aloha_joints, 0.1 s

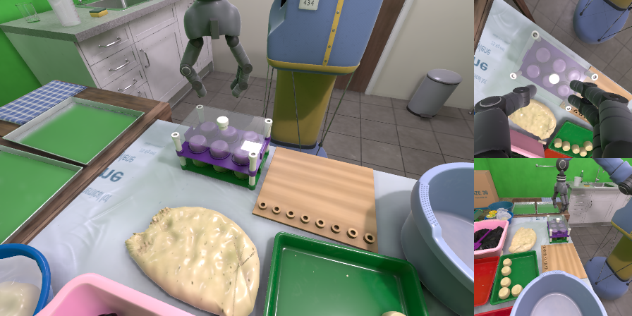R joints 132 40 -122 118 -73 26 49, 664 -224 260, 0 0 -100, -42 91 0, 60, tips 0 -42 177, 15 40 178, -15 40 178. Torso joints 563. Camera 1119 -44 520, -66 -20 -72, -27 96 -2
[2.308, 0.697, -2.123, 2.065, -1.277, 0.451, 0.851, 0.39, 0.000, -0.042, 0.177, 0.015, 0.040, 0.178, -0.015, 0.040, 0.178, 0.563]

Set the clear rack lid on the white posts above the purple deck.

done
